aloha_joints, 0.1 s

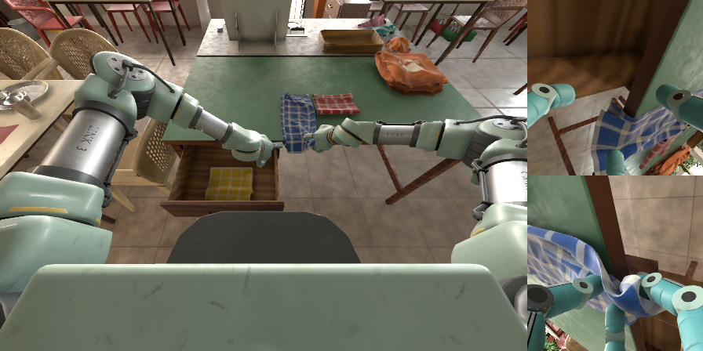R joints 80 45 -109 99 -151 43 109, 618 -205 831, 60 24 -76, -68 66 -32, 21, tips 0 -19 146, 16 9 146, -15 9 146. L joints 93 11 -130 103 -165 57 152, 562 -17 835, 58 -27 -77, 69 66 30, 79, tips 0 48 147, 41 -24 147, -41 -24 146. Torso joints 369. Base. Head 0 58. Camera 96 -2 1389, 53 0 -85, 0 -100 0
[1.631, 0.191, -2.265, 1.805, -2.873, 0.994, 2.646, 0.56, 0.000, 0.048, 0.147, 0.041, -0.024, 0.147, -0.041, -0.024, 0.146, 1.397, 0.789, -1.905, 1.720, -2.641, 0.749, 1.909, 0.15, 0.000, -0.019, 0.146, 0.016, 0.009, 0.146, -0.015, 0.009, 0.146, 0.369, 0.000, 0.000, 0.000, -0.001, 1.012]

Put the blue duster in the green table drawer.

[1.631, 0.191, -2.265, 1.805, -2.873, 0.994, 2.646, 0.56, 0.000, 0.047, 0.147, 0.042, -0.024, 0.147, -0.041, -0.024, 0.146, 1.394, 0.800, -1.902, 1.740, -2.655, 0.761, 1.914, 0.10, 0.000, -0.015, 0.146, 0.013, 0.007, 0.147, -0.013, 0.007, 0.146, 0.369, 0.000, 0.000, 0.000, -0.003, 1.010]
